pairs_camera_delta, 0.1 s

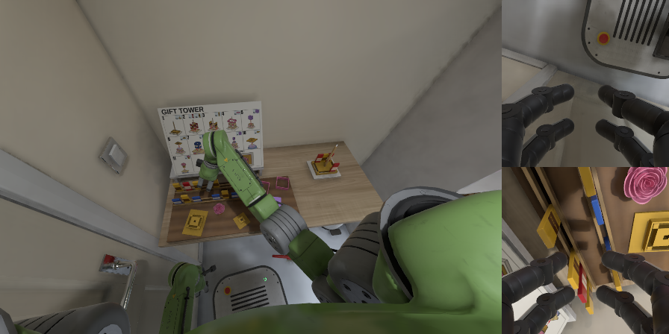R -186 62 707, -33 52 79, -16 79 -59, 30, tips 18 -23 147, 18 23 147, -18 18 147, -18 -18 146. L -225 516 759, 0 60 80, 43 73 -54, 21, tips 18 18 146, 18 -18 147, -18 -18 147, -18 18 147. Base. Head -14 53. Camera 1595, 0 -60 -80

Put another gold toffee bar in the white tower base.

R: position x=-51 y=+22 z=-8 rotation rx=+0.0 ry=-8.4 rz=-8.1 grip=+1 thumb thumb_x=+0 thumb_y=+0 thumb_z=+0 index index_x=+0 index_y=+1 index_z=+0 middle middle_x=+0 middle_y=+1 middle_z=-1 ring ring_x=+0 ring_y=+0 ring_z=+0 | L: position x=+0 y=+0 z=+0 grip=+1 thumb thumb_x=+0 thumb_y=+0 thumb_z=+0 index index_x=+0 index_y=+0 index_z=+0 middle middle_x=+0 middle_y=+0 middle_z=+0 ring ring_x=+0 ring_y=+0 ring_z=+0 | base forward=+0 left=+0 turn_left=+0.0
